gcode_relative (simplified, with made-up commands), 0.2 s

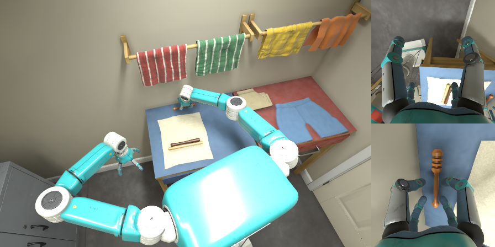R 684 -142 849, 39 -8 -92, -48 83 -28, 44, tips 0 -29 123, 28 0 123, 0 28 123, -28 0 123. L 405 300 939, -1 0 -100, 82 57 -1, 126, tips 0 73 123, 73 0 123, 0 -73 123, -73 0 123. Base. Camera -92 181 1868, 52 -21 -83, -44 -90 -5

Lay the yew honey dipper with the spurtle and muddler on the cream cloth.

T1 G91 G1 X0.1 Y-0.3 Z-2.0 A0.0 B0.0 C0.0 S43.9
